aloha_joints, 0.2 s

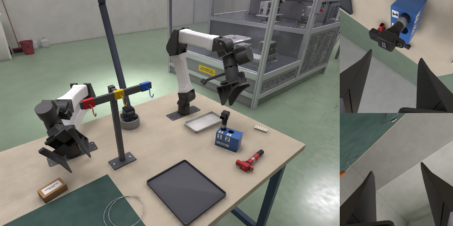R joints -35 -83 169 23 54 18, 270 -309 963, 97 5 -25, 7 88 47, 75. L joints -17 -16 110 56 68 9, 342 312 1032, 56 -23 -80, -21 89 -40, 75. Camera 920 -380 1493, -71 49 -51, 57 82 -1
[-0.294, -0.278, 1.918, 0.974, 1.183, 0.152, 1.00, -0.605, -1.452, 2.943, 0.394, 0.935, 0.311, 1.00]

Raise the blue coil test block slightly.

[-0.159, -0.029, 1.683, 1.075, 1.371, 0.272, 1.00, -0.605, -1.452, 2.943, 0.394, 0.935, 0.311, 1.00]
